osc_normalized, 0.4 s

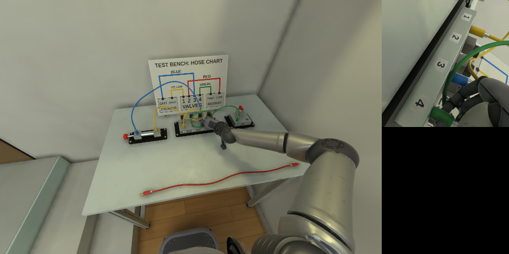R 624 -205 48, 78 -37 -50, 47 88 7, 2, tips 14 28 90, 15 47 92, 5 37 53, -8 36 47. Base. Camera 128 -15 580, 66 -10 -74, -15 -99 0

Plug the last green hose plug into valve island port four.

[0.004, 0.000, 0.018, 0.000, 0.000, 0.000, 1.00, 0.000, 0.000, 0.000, -0.003, -0.007, -0.001, 0.000, 0.000, 0.000, 0.000, 0.000, 0.000, 0.000, 0.000, 0.000]
